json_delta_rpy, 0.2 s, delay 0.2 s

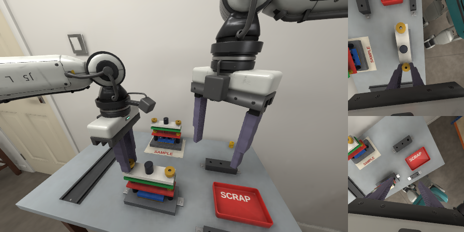R 338 -155 250, 0 0 -100, -90 -43 0, 88. L 428 56 153, 0 0 -100, -93 38 0, 27. Base. Camera 159 -20 433, 87 -19 -45, -22 -98 0

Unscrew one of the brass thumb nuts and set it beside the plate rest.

{"right": {"position": {"x": -1.3, "y": -1.3, "z": -8.9}, "rotation": {"roll": -0.1, "pitch": 0.0, "yaw": -24.9}, "grip": 0.33}, "left": {"position": {"x": 0.0, "y": -0.5, "z": 0.6}, "rotation": {"roll": 0.0, "pitch": 0.0, "yaw": 24.0}, "grip": 0.00}}
